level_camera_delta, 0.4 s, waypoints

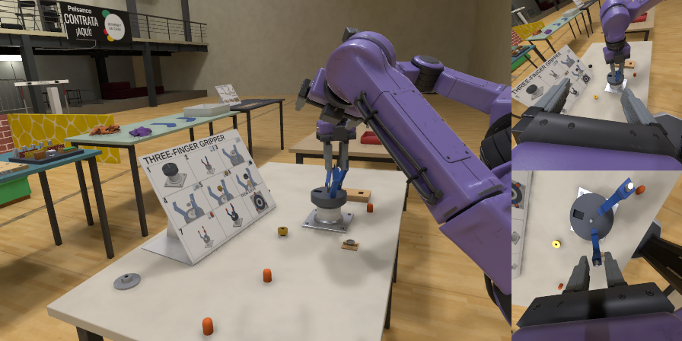R 204 266 909, 0 100 0, 100 0 8, 30. L 132 90 682, -5 40 91, 91 39 -12, 94. Base. Camera 1242, -2 28 96, 100 5 0

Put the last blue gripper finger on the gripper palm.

R509456557499510500503 L500500500
